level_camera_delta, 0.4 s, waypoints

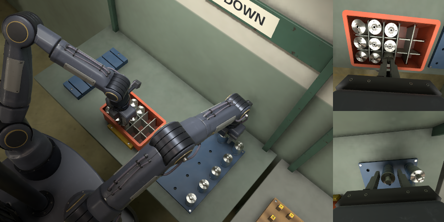R 251 1080 501, 0 100 0, 72 0 -69, 50. L -134 1030 536, 0 100 0, 72 0 -69, 9. Base. Camera 1138, 2 87 49, 100 -3 0

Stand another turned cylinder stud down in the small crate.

R500499500501500501500 L500518500499500499492 B500500500
